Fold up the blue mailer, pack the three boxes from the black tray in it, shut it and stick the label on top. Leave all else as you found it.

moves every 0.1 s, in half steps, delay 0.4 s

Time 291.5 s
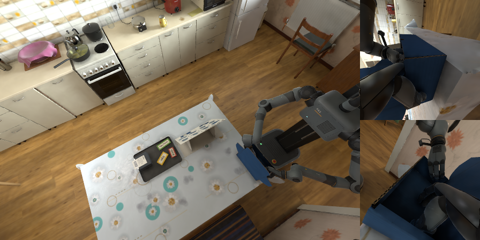C564 R625844327493600495546499411046t517515624i526578625m506578624r485579621e662794423 L645839288434564461551500414003t517467623i524447624m506447624r487447621e774797268

L499538497t503483495i499510496
L498542495t504483495i499509496m500504498r500503499
Rt501498499 L499540493t504483495r500502499
L499542493
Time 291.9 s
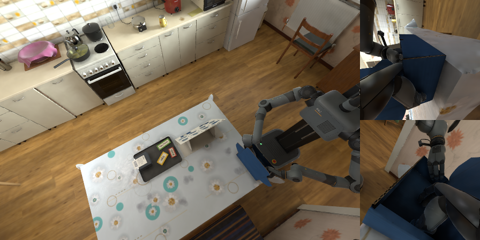C564 R625844327493600495546499411046t517515624i526578625m506578624r485579621e662794423 L645839288433563461551500414004t516468623i524447624m506447624r487447621e774798268

Lt504488497i500506498m500502499
Rt500501500i500505500 Lt502496499i500502499m500501500r500501500
L499536493t501500500i500499500m500499500r500499500
Lt501501500i500498500m500498500r500498500
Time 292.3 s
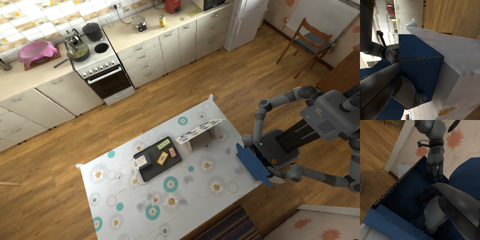C564 R625844327492600495546499411047t517515624i526578625m506578624r485579621e663794423 L645841288433563461551500414004t514469623i524449624m506448624r487448621e774799269

L499530491t501501500i500498500m500497500r500497500
Rt499501501 Lt501501500i500497500m500497500r500497500
Lt501502499i500496500m500496500r500496500
Rt499501501 Lt501502499
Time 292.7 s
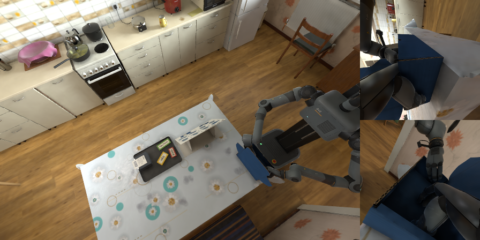C564 R625844327493600495546499411048t517514623i526579625m506578624r485579621e663795423 L645842289435565462551500414007t513471623i524448624m506448624r487448621e773798269

Ri500503500
R500520500 Lt501499501i500495501m500495501r499494500
R504508502501504498500 L497524492t502496501i501495501
R509490504498510499500i500502501 L497520490t502495501i500495501
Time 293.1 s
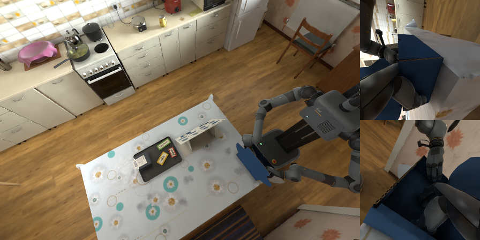C564 R625844327493600495546499411048t517515624i527580625m506578624r485579621e663794423 L645842289436567462551500414012t514473623i524445624m506444623r487444621e773798268

R519458506496520498500i500501501 L499512491
R525424508494530498500i500497500 L500504494t501497500i500499500m500499500
R528414516493534497500 L498502495t501497500
R524418525492534499500i500497499 L497500497
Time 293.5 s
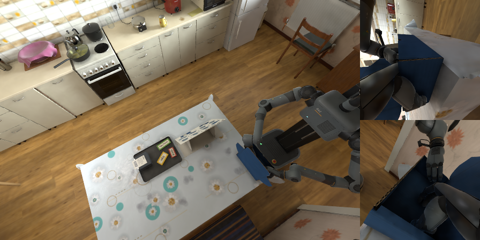C564 R626844327493600496545500411048t516515624i527581624m506578624r485579621e663795424 L645842289436567462551500414017t515473623i525440625m506439624r486438620e773798268

R509436547492536499500
R492454568493536497500i500499500
R477468588493536497500 Lt500499499
R472476596493536497500
